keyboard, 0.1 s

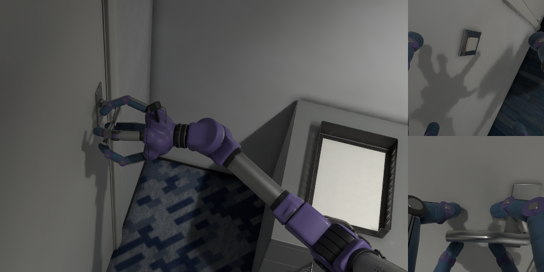R -122 1401 979, -97 18 17, 24 70 67, 67, tips 0 -44 177, 42 0 177, 0 43 177, -42 0 177. L -205 1132 73, -60 79 12, 57 32 76, 195, tips 0 110 179, 110 0 179, 0 -110 179, -110 0 179. Camera 2420, 7 82 57, 100 -9 0

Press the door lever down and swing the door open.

R> a1 z5 thumb 0 -3 2 index 4 0 2 middle 0 4 2 ring -4 0 2
